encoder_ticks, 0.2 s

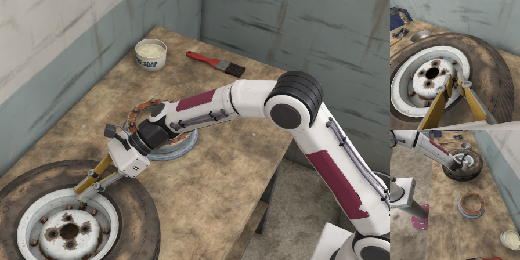R joints -1 37 93 80 41 67, 703 197 121, 49 66 -57, 80 -60 0, 16. Camera 135 782 1167, 29 -63 -72, -88 -46 4
2031,2468,3111,2964,2513,2807,16

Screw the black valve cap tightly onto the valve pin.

2014,2480,3089,2966,2498,2822,15
